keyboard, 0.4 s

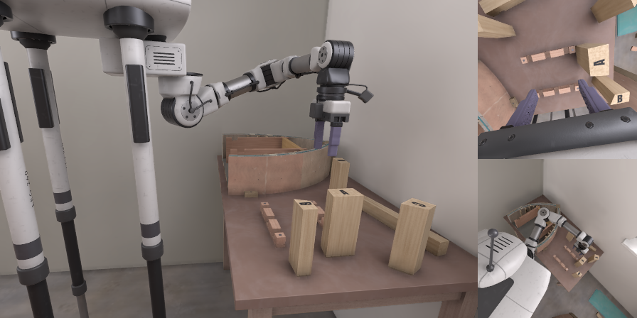R 227 144 640, 0 100 0, 14 0 -99, 71. Base. Camera 386, 1 27 96, 100 -2 0

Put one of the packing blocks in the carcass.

> d18 f10 s81
